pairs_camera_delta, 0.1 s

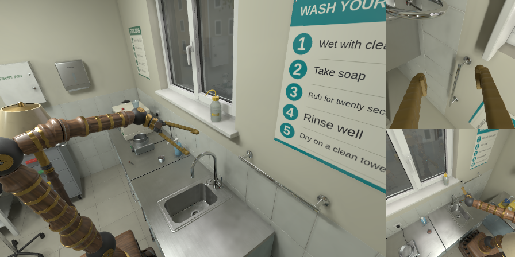R -11 76 1060, 89 45 13, 42 -89 16, 104. Camera 1083, -8 -88 -47

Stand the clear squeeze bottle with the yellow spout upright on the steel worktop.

position x=+5 y=-17 z=+12 rotation rx=+7.2 ry=+4.8 rz=+3.6
